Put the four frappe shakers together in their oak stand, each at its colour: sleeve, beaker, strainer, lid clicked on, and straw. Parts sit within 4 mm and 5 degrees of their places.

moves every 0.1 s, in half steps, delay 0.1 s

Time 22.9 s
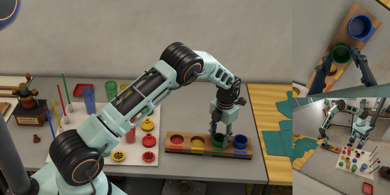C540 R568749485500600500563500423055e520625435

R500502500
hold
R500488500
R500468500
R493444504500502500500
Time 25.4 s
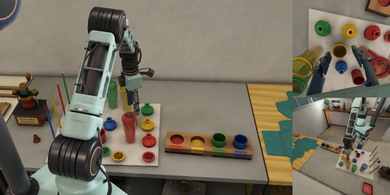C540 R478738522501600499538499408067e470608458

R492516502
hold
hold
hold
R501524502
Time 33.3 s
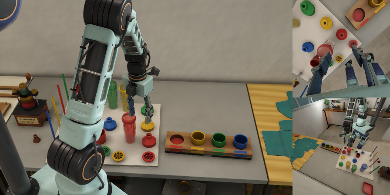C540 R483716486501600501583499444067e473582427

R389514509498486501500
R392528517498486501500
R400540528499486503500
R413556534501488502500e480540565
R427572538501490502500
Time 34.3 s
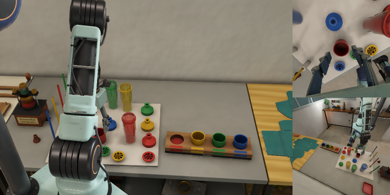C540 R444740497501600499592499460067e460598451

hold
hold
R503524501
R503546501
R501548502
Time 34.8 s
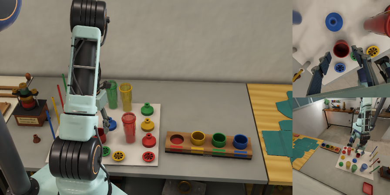C540 R444744497500600500592500460067e460601454

R500536500
R500520500
hold
hold
hold
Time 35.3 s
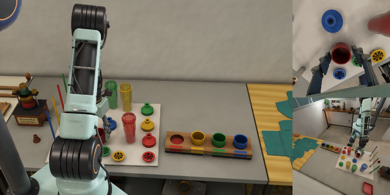C540 R444750497500600500592500460067e459604457

R500500500500500500483
hold
hold
hold
hold
hold
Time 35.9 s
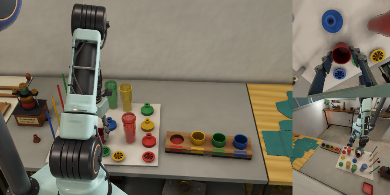C540 R444750497500600500592500460054e459604457

R502488499
R502466496
R514444485500504500500
R535428468500508500500
R556426453501512502500
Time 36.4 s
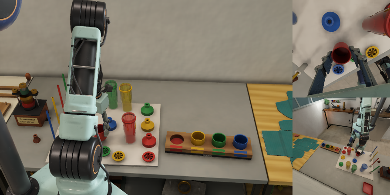C540 R448739493500600500591500458054e461595448

R571440443500514500500
R582458438497514499500
R589468441497516499500
R598478450498516501500
R603486463498516501500
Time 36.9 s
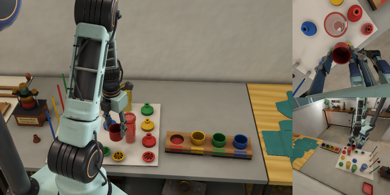C540 R470728478500600501584501445054e472584431

R608490479499518498500
R610492498499518498500
R610492517499518498500
R607494533499518498500
R603500542499516498500e552530514
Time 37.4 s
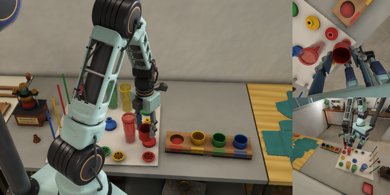C540 R497725477499600500575500433054e482585427

R602512547502514499500
R593532545502514499500
R584552541501512497500
R566560533501510497500
R540558521
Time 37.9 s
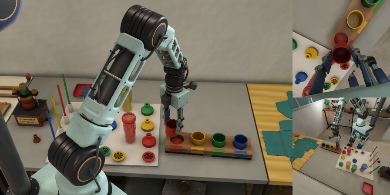C540 R524735489499600499565500424054e499601436

R517540509503504498500
R504518502
hold
hold
hold
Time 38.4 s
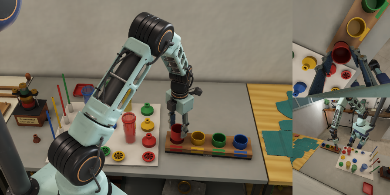C540 R526740491500600500563500423054e501604439

R498512501
R498526501
R500532500
R500530500
R500526500
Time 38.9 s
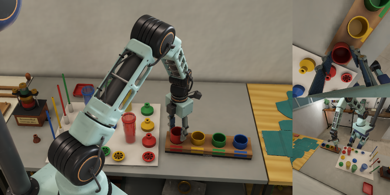C540 R526746491500600500563500423054e502608441

R500524500
R500514500
hold
hold
R500502500500500500515
hold
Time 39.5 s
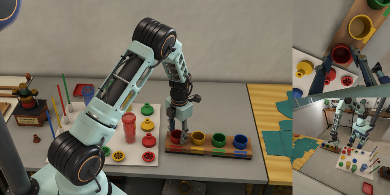C540 R526749491500600500563500423054e503610443

hold
hold
hold
hold
R500490500
R500470500
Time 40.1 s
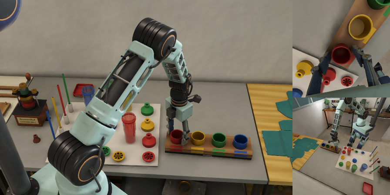C540 R526749491500600500563500423069e503610442

R497446502500498500500
R488426507500496500500
R468418516498494501500
R447422528498492501500
R432436538500490500500
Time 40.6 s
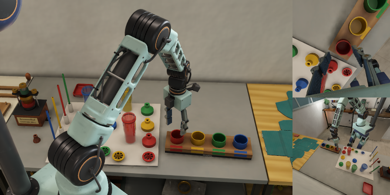C540 R522732493500600500566500425069e495599437

R422450541500488500500
R417460544498488501500
R412466547498486501500
R410470548500486500500
R412472547500486500500
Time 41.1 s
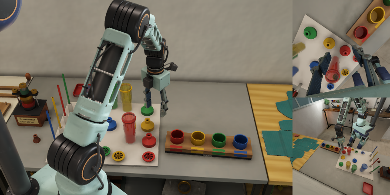C540 R499720505500600500574500433069e483594440

R410474548500484500500e472502519
R411474550501484502500
R410472548501484502500
R411472545500484500500
R411474545500484500500
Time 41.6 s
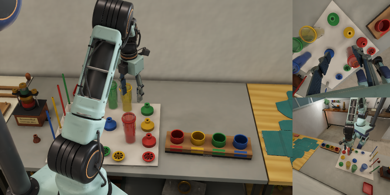C540 R475712518500600500583500445069e474595445

R412474547501484502500
R410476548501486502500
R409480546500486500500
R409490546500486500500
R408500549500488500500
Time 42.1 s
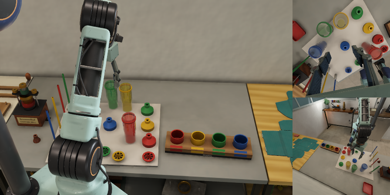C540 R453706530500600500590500456069e465599452

R413520546500488500500
R422544541501490502500
R441554530501492502500
R466550517
R486536508503498501500
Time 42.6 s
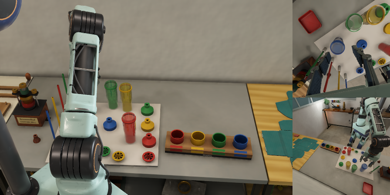C540 R430714542500600499594499466069e453614464

R496516505503498501500
hold
hold
hold
R502524499
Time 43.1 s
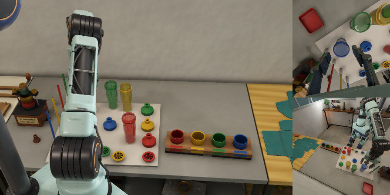C540 R429718542500600500594500466069e453615465

R501548497
R500552500
R500536500
R500520500
hold
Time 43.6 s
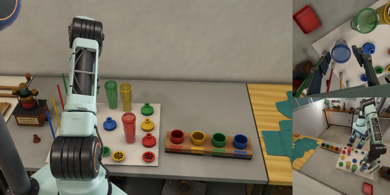C540 R429728542500600500594500466069e453619467

hold
hold
R500500500500500500481
hold
hold
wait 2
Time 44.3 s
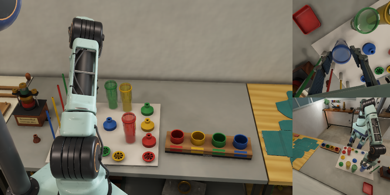C540 R429728542500600500594500466057e453620467

hold
R502488499
R503468498
R516442491500502500500
R536424479500504500500
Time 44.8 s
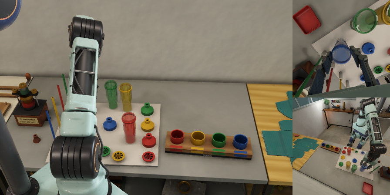C540 R430723542500600500594500466057e454615465

R558424469500504500500e541440460
R576434460498504501500
R588452456498506501500
R592464456
R597472453499506498500
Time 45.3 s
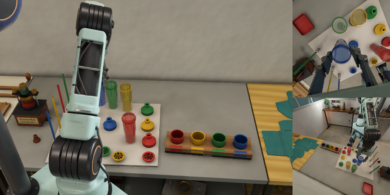C540 R449707532500600501592501462057e466599452

R597478453497506499500
R597482453497506499500
R599484456500508500500
R600488458500508500500
R601490460499508498500
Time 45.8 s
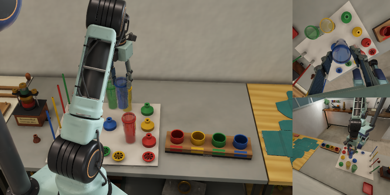C540 R475701519500600501590501456057e476591440

R603492463499508498500
R603490466500506500500
R605492466500506500500
R605494469499508498500
R606494471499508498500
